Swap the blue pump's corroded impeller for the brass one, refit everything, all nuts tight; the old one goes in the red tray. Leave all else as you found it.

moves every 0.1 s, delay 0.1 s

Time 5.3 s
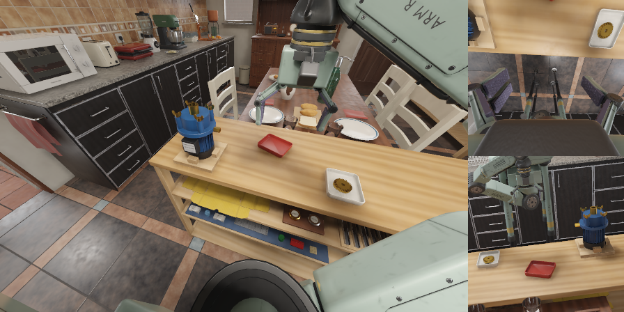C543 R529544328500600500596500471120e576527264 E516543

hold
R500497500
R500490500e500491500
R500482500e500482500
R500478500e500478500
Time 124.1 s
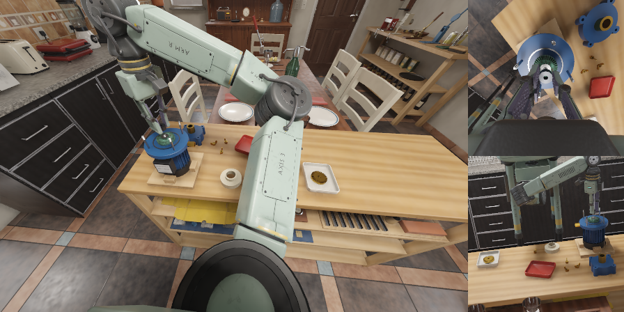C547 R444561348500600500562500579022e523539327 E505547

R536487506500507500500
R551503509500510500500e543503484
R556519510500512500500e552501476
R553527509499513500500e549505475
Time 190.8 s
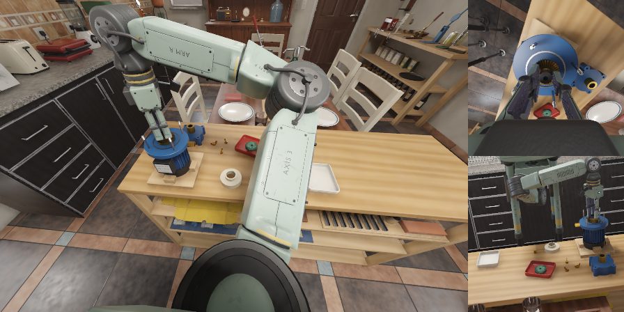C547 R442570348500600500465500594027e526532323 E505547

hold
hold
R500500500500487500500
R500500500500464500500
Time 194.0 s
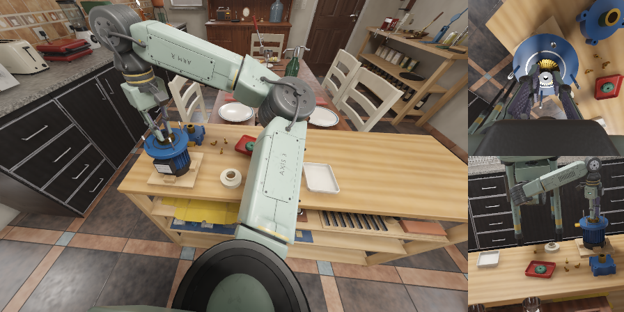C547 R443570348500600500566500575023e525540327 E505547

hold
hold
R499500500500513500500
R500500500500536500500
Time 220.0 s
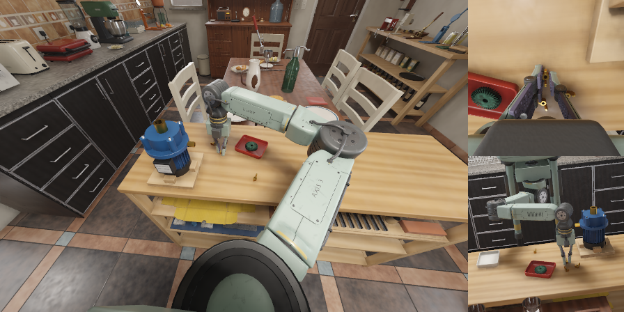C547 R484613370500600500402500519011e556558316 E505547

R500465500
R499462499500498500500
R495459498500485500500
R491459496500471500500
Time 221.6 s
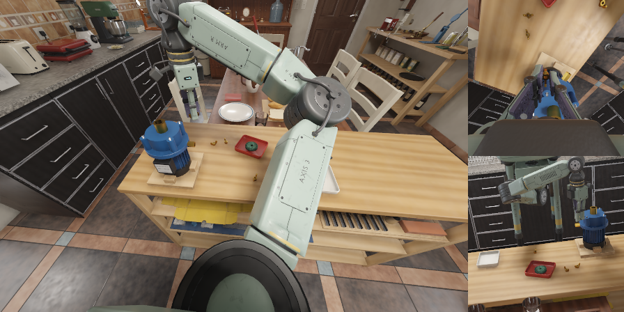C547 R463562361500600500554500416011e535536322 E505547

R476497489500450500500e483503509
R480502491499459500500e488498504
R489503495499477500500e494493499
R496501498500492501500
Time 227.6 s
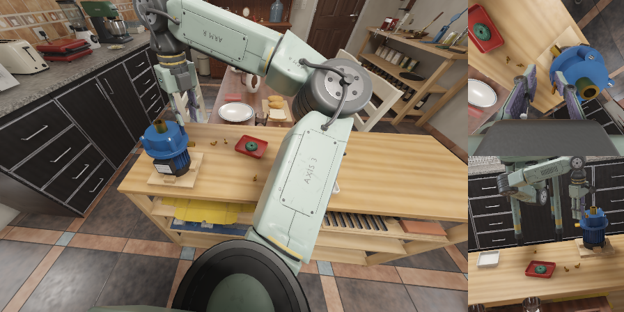C547 R459563355500600500423500437036e536529316 E505547

R480500509
R484500515
R492500520
R501501522
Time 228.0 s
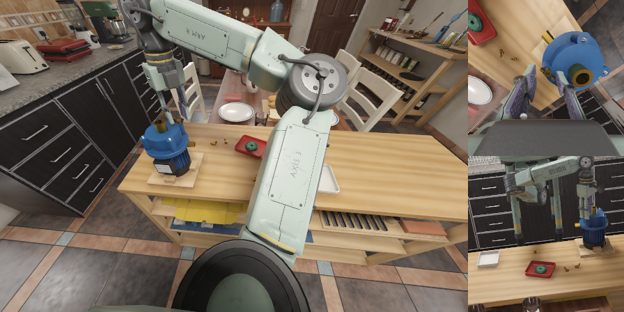C547 R453563360500600499423500436037e529529320 E505547

R511501521
R518500516
R522500505
R521500493
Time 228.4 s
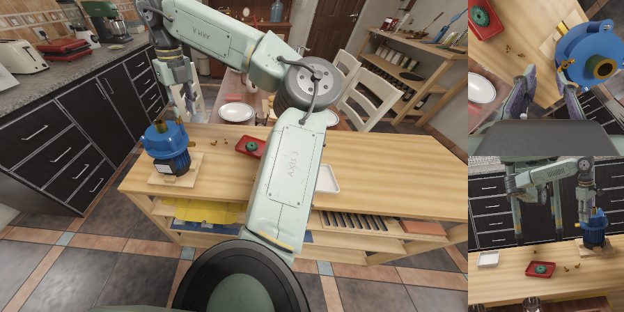C547 R459564366500600500423500437037e531530320 E505547

R518500485
R514500481
R503500479
R492500480
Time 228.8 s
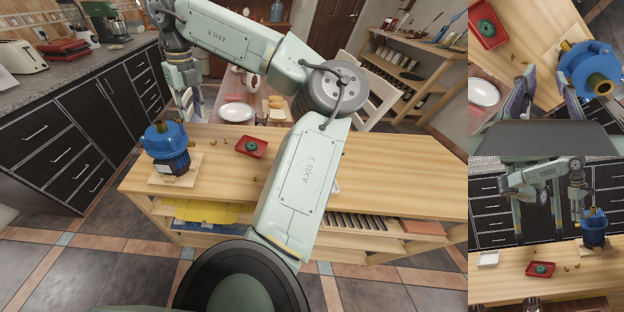C547 R464564359500600500422500437036e538530315 E505547

R483499484
R479499489
R479499500
R481500511
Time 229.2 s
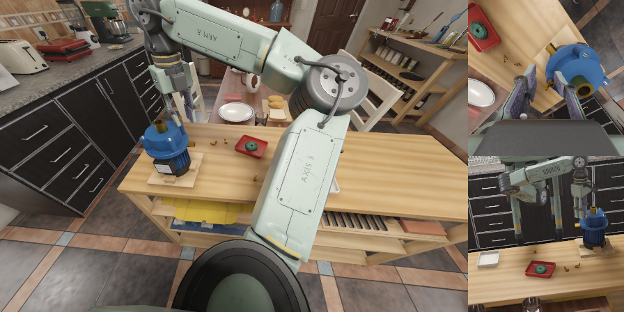C547 R457563355500600500423500437036e534528317 E505547

R486501518
R491501521
R501500521
R512500519
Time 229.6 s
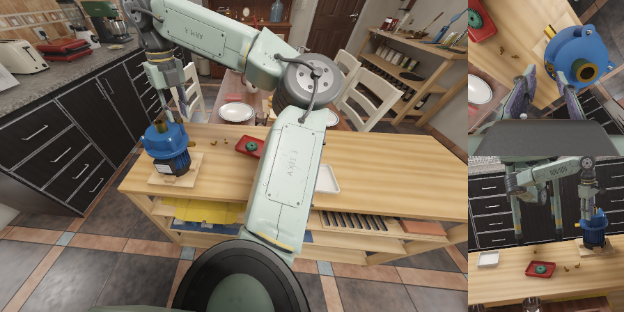C547 R453563363500600499423500436037e528529320 E505547

R520500512
R523500504
R521500494
R517500486
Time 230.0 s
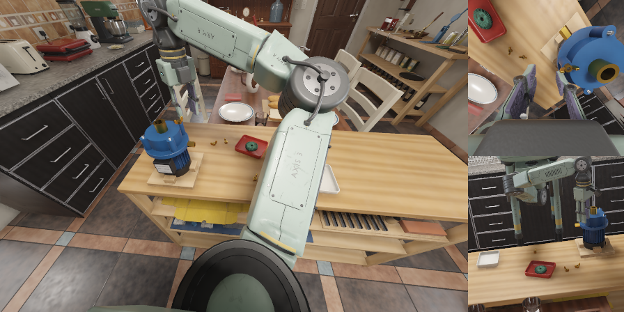C547 R460564366500600500423500437037e532530319 E505547

R509500481
R503500479
R503500482
R505500486
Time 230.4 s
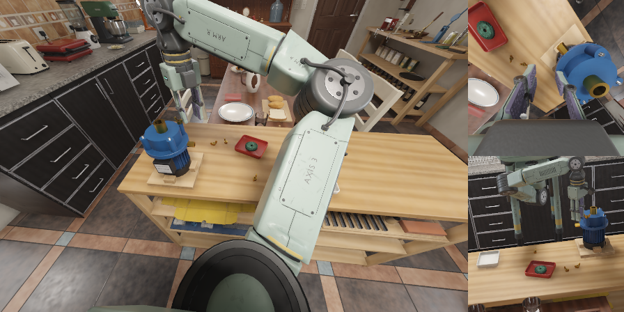C547 R464564357500600501423500437036e539529315 E505547

R496499485
R483500484
R477500493
R478501505
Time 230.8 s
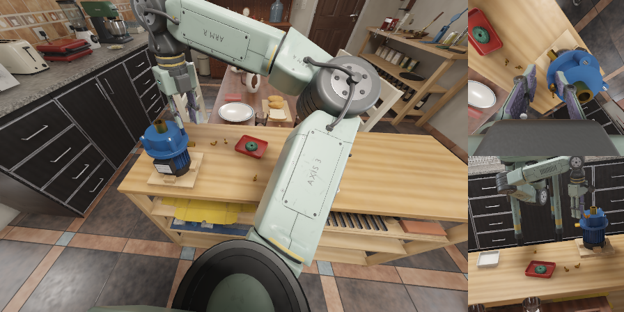C547 R460564352500600500423500437036e539528314 E505547

R483502512
R487504512
R493503507
hold
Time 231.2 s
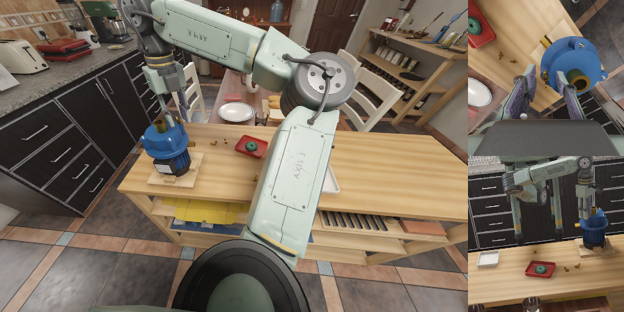C547 R454565356500600500423500437036e531528318 E505547

hold
R501500500500500500464
hold
hold
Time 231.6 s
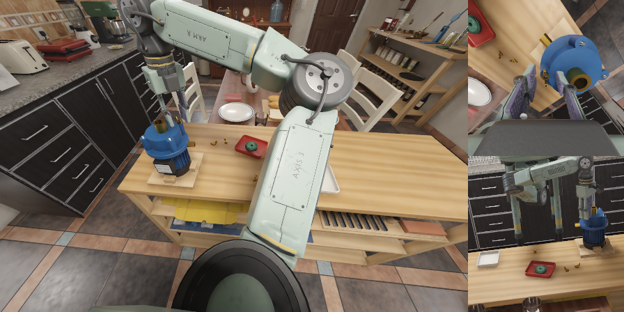C547 R454565356500600500423500437033e531528318 E505547

hold
hold
hold
hold
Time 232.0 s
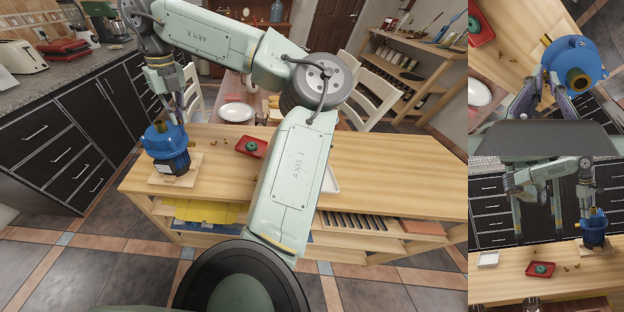C547 R454565356500600500423500437012e531528318 E505547

hold
hold
hold
hold
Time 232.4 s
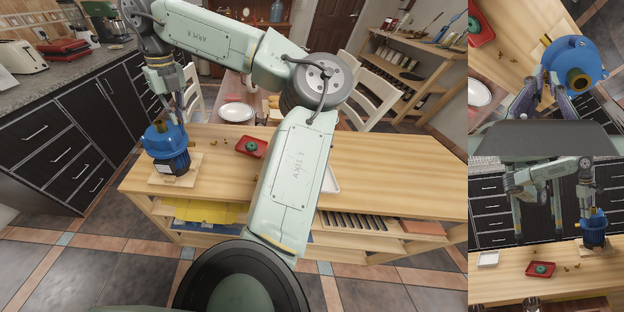C547 R454565356500600500423500437011e532528318 E505547

hold
R500500500500520500500e500509506
R500500500500540500500e500507504
R500500501500549500500e500505503
R500500500500549500500e500499500
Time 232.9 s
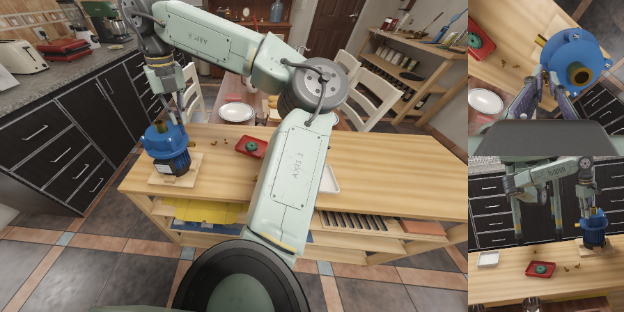C547 R454565356500600500405500468011e531530319 E505547

R500500500500550500500e500501501
R500500500500551499500e500499499
R500500500500551499500e499501501
R501500500500550499500e500498499
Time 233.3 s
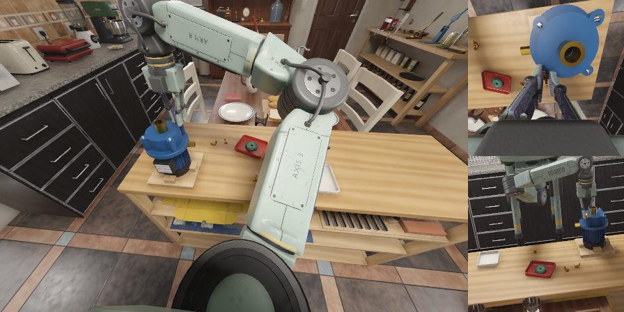C547 R453565357499600500405500530011e532530319 E505547

R501500500500545500500e500502501
R501500500500539500500e501500499
R500500500500537499500
R500500500500535499500e499494497
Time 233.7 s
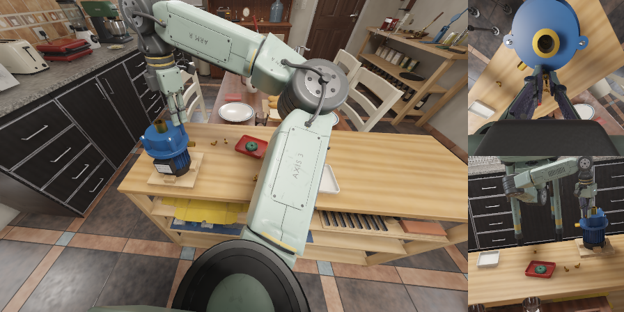C547 R454565357499600500442499582011e532530319 E505547

R500500500500522500500
hold
hold
hold
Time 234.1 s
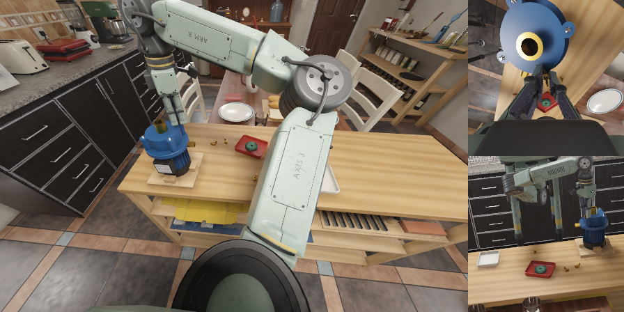C547 R454565357499600501470499596011e532529319 E505547

R500500500499502499515
hold
hold
hold
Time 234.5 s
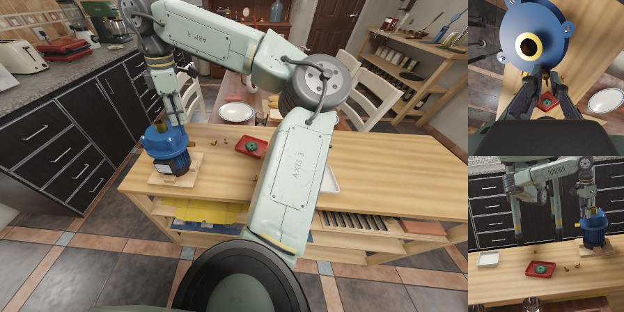C547 R454565357500600500472500596023e531529319 E505547

hold
hold
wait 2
R500487500
R501475501500498501500
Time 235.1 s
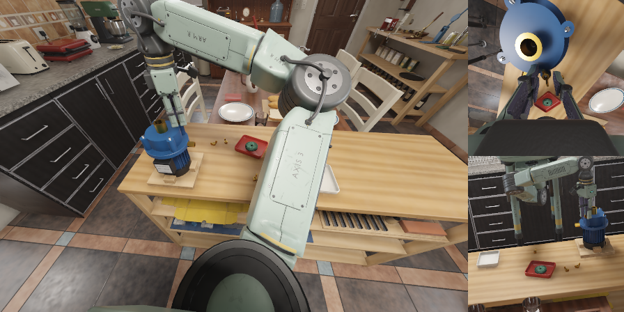C547 R454564357500600500472500596026e531528318 E505547

R504470504500489501500
R508474509501477500500
R512489516501461500500
R516506521500449500500e502525515
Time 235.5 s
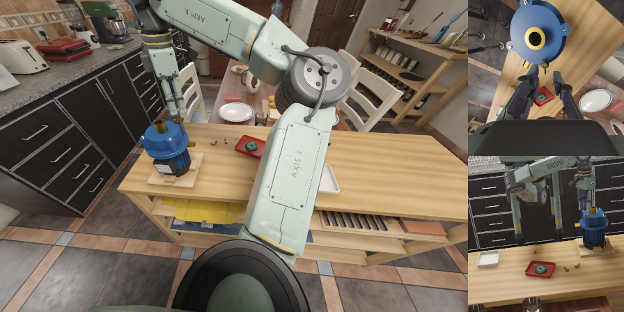C547 R456553359499600501451499587026e529527319 E505547

R517518523500442500500
R516522522500440500500
R515523518500441499500e508516504
R513525516501442499500e510507499
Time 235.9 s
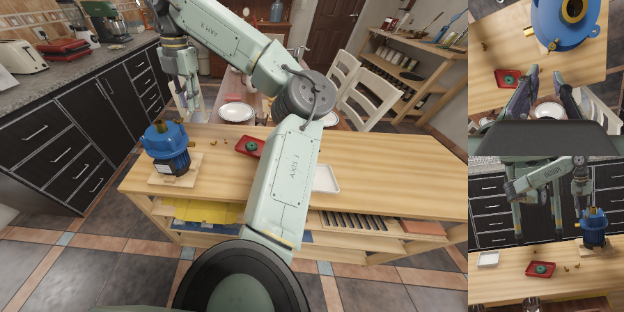C547 R463560368499600499402499522026e532538324 E505547

R512528515501440500500e511509499
R511529514500441501500e511508499
R511530514500440500500e510512500
R511529513500441500500e509511500
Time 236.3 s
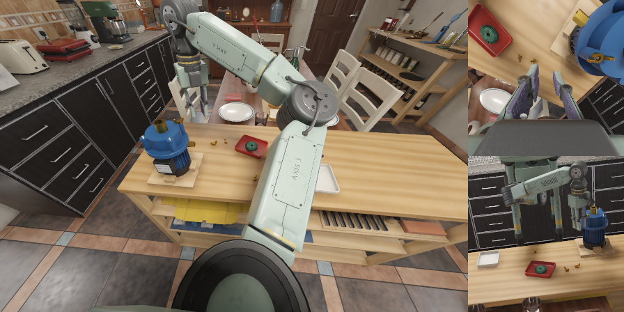C547 R468572375500600499420499440026e536542324 E505547

R511530513500442500500e508513501
R510530513500440500500e508513501
R509531512500440501500e508511500
R509532511500443501500e507513501
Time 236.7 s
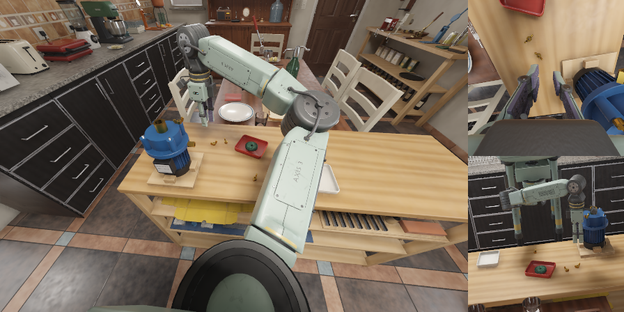C547 R472584380500600499493499400026e539547324 E505547

R508538508500455500500e508521502
R504541506501471500500e507524503
R502535503501485500500e506520502
R501523500
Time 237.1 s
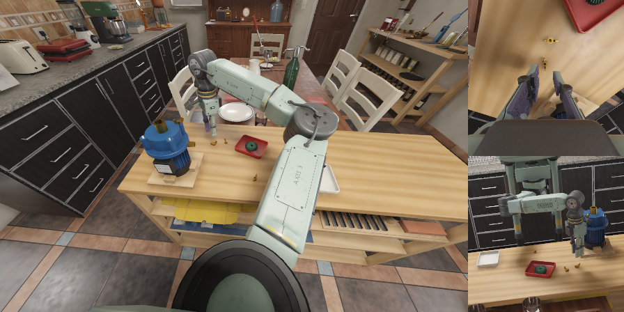C547 R475600383500600500548500413026e542556325 E505547

R500511499
hold
hold
hold
hold
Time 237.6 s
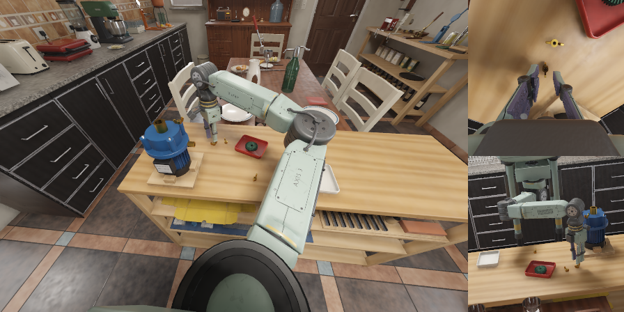C547 R475605383500600500550500413026e542558325 E505547

R500508501
R500515501
R500518500
R500516500
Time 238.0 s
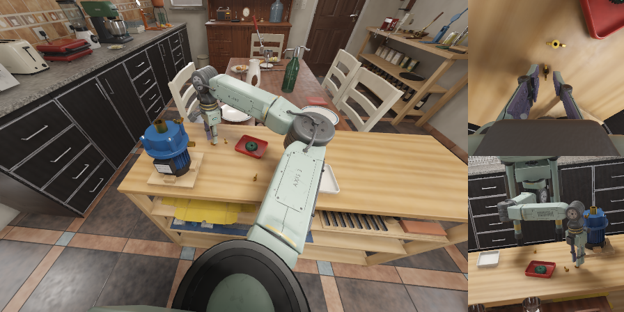C547 R475609383500600500550500413026e543560325 E505547

R500512500
R500508500
hold
hold
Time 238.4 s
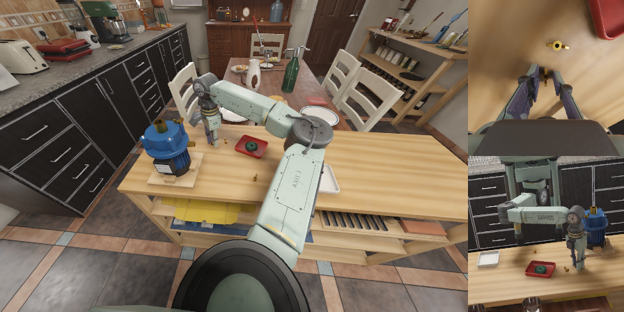C547 R475613383500600500550500413026e543562325 E505547

hold
R500500500499500500474
hold
hold
hold
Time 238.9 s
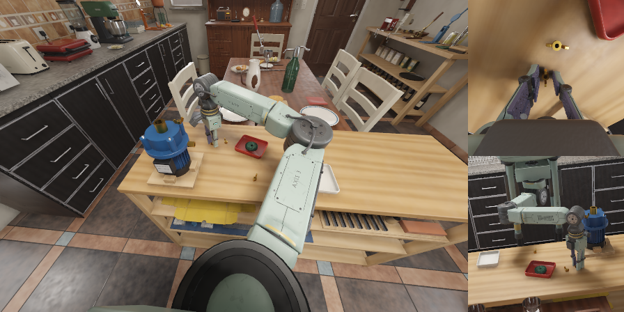C547 R475613383500600499550499413019e543562326 E505547

hold
hold
hold
hold
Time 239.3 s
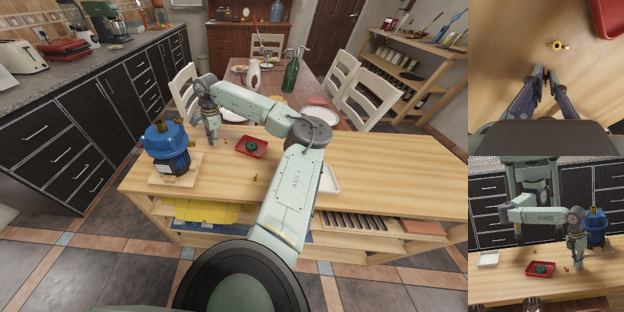C547 R475613383500600499550499413012e543562325 E505547

hold
hold
R500488500
R500476500
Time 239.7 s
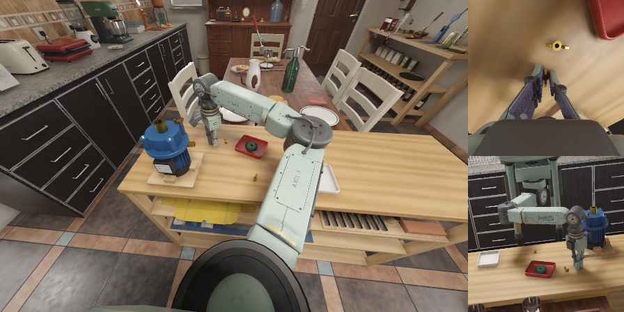C547 R475613383500600499550499413011e543561325 E505547

R500466500
R499462499500499500500
R497457497500494500500
R494453494500487500500
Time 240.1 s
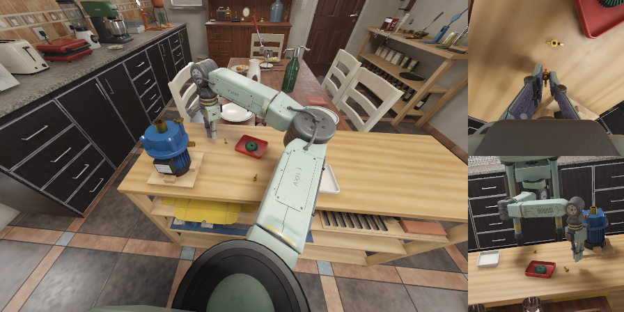C547 R475599383500600500551500414011e541553325 E505547

R488450488500475500500e489474498
R482449482500466500500e487467495
R479447478500461500500e483468496
R478448477500460500500
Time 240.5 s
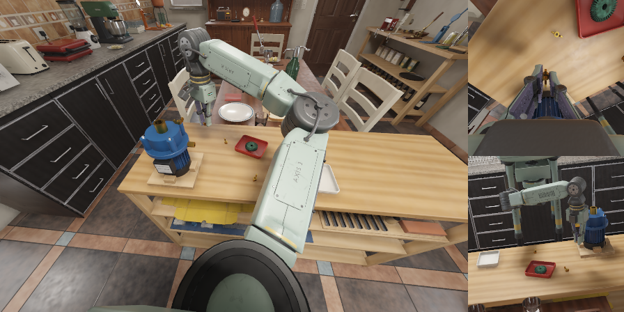C547 R470580379500600500575500434011e537545324 E505547

R475452474499460500500
R472457471499459500500
R466468465500459500500
R461480461500459500500
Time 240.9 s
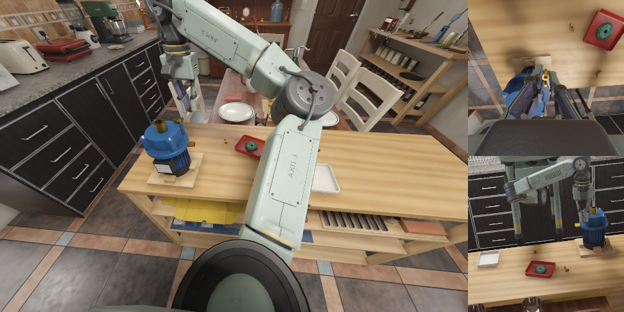C547 R460560368500600500599500487011e529536324 E505547

R459490458500460499500
R459497458499461500500
R463505461499463500500
R467513466499466500500e480508508
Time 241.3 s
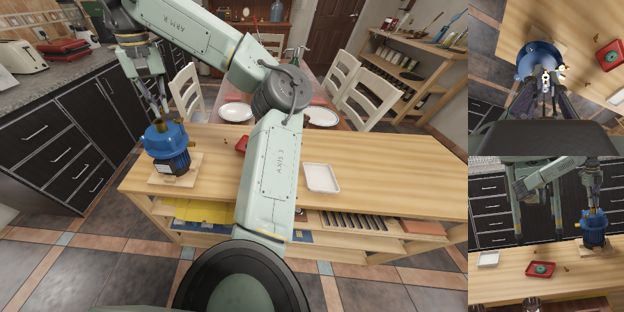C547 R441554349501600501586499551011e516535328 E505547

R476517475499473501500
R485516484499480501500
R493510493499490501500
R498504498500497500500
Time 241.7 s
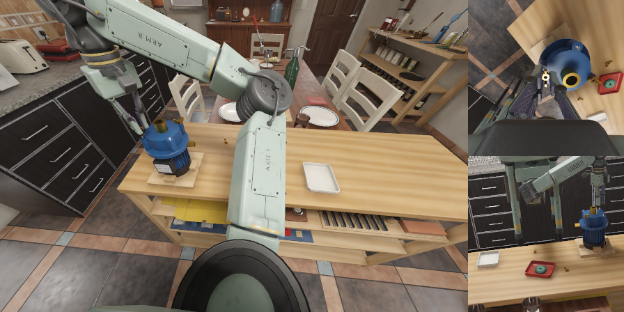C547 R432560339500600500562500578011e512539330 E505547

hold
hold
R500503500e502498499
R499506500e504496498
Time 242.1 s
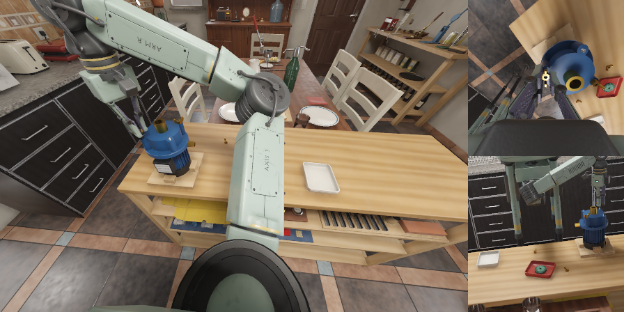C547 R432561339500600500562500579011e512539330 E505547

R500508500e506495497
R500508500e506495497
R500505500e504497498
hold
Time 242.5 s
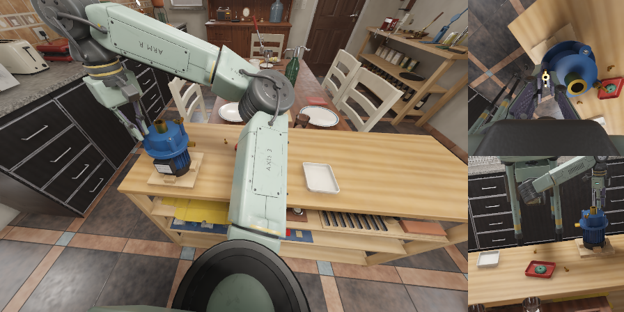C547 R432564339500600500562499579011e514537329 E505547

hold
R500501501500514500500
R500501500500529500500
R500501500500536500500
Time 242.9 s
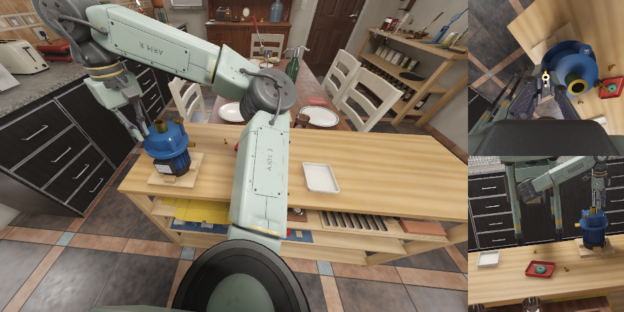C547 R432564339501600500571499570011e515535328 E505547

R500501500500534500525
R500501501500522500500
hold
R500500500
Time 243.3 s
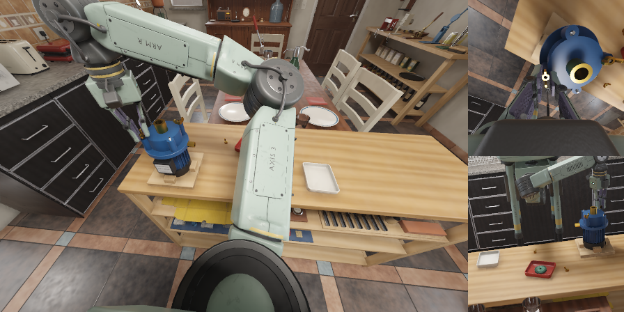C547 R432564339501600500593499538019e516532326 E505547

hold
hold
R500500498
R497499487
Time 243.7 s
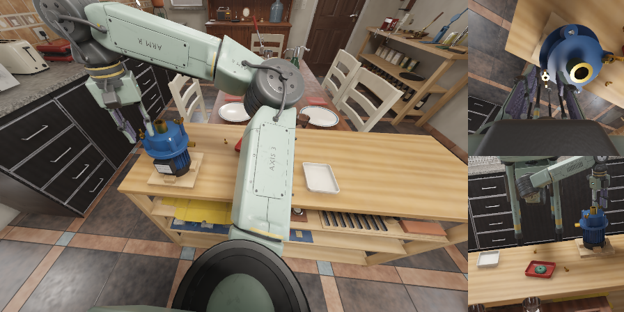C547 R432564339501600500593500538036e516532326 E505547

R494497476
R487497477
R480499486
R478500499
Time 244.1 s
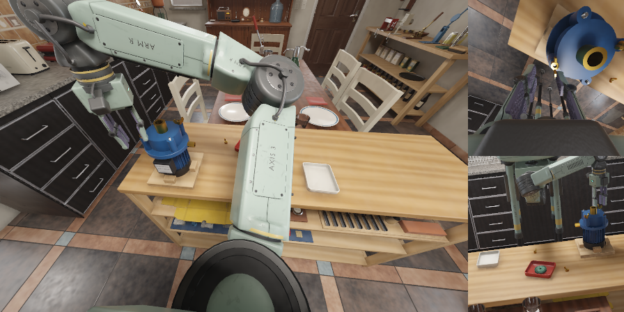C547 R429564332501600501593499538037e514530325 E505547

R480500509e482498501
R485500517
R490500521
R500501522
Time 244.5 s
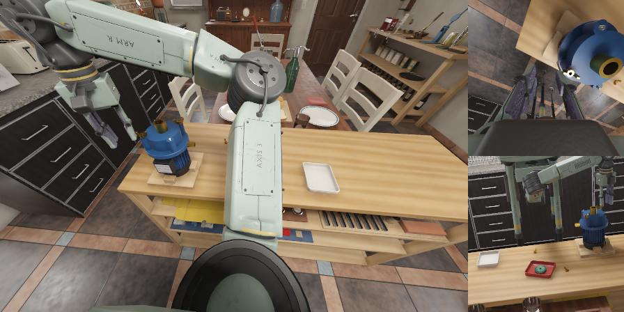C547 R420563335501600500593499538036e505530326 E505547

R511501519
R520500514
R523500507
R520500496
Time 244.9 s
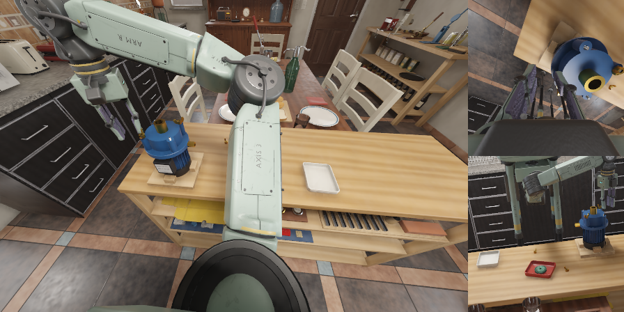C547 R425563342500600500593500538036e510531327 E505547

R516500485
R511500478
R506500477
R495500480
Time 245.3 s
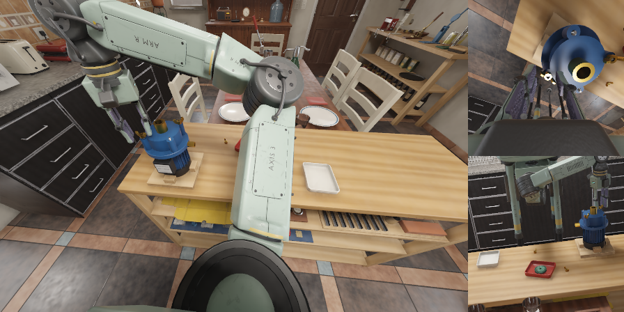C547 R431564336500600500593500538036e516530325 E505547

R484500485
R477500492
R476499500
R481499509
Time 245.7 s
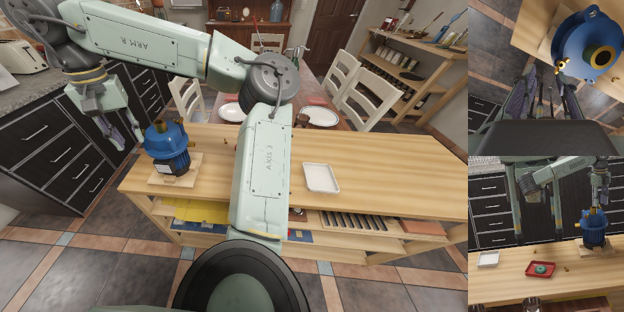C547 R425564331501600500593499538037e509529326 E505547

R487500517
R494501523e494501501
R500501523
R510500518
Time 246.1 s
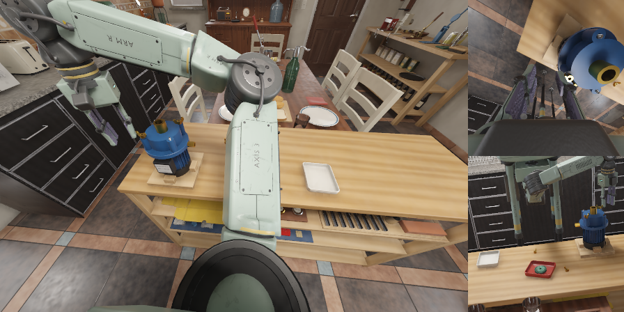C547 R421564338501600499593499538036e505530326 E505547

R519500513
R523500503
R522500494
R517500485
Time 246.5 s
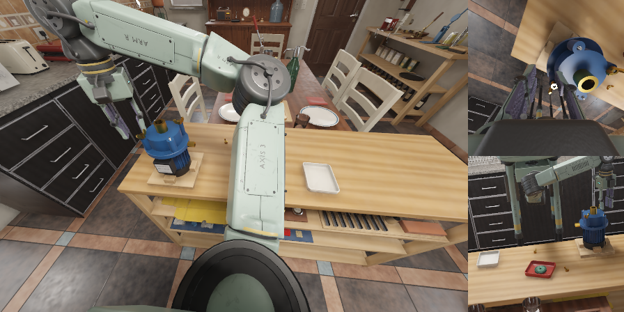C547 R428564342500600500593500538036e513531326 E505547

R511499480
R502499478
R492500479
R483500484
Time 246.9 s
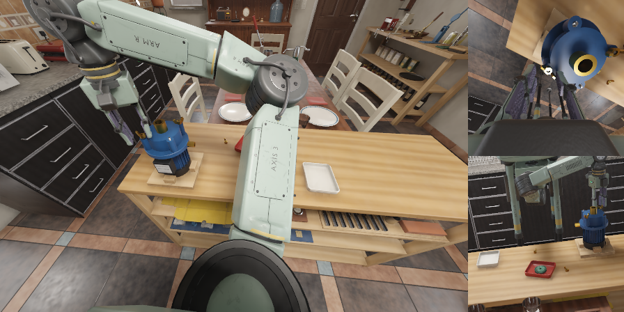C547 R431563334500600501593500538037e515529325 E505547

R478500491
R479500502
R482500512
R487500520
